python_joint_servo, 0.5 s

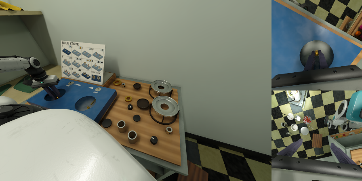R joints 114 103 -84 141 -69 113 -139, 220 -380 211, 0 0 -100, 0 100 0, 128. L joints 63 114 -93 67 112 -69 7, 122 765 56, 1 0 -100, -85 53 -1, 17. Torso joints 361. Base. Head 40 41. Camera 134 55 518, 57 48 -66, 64 -76 0
right.servo_j([1.991, 1.801, -1.459, 2.455, -1.210, 1.968, -2.420])
right.gripper.move(0.128)
left.servo_j([1.098, 1.986, -1.615, 1.175, 1.954, -1.206, 0.125])
left.gripper.move(0.017)
torso.move(0.361)
base.move(0.000, 0.000, 0.000)
head.move(0.700, 0.720)

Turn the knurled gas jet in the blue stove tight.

right.servo_j([1.991, 1.802, -1.460, 2.454, -1.211, 1.967, -2.421])
left.servo_j([1.184, 1.980, -1.639, 1.164, 1.900, -1.252, -0.901])
left.gripper.move(0.000)
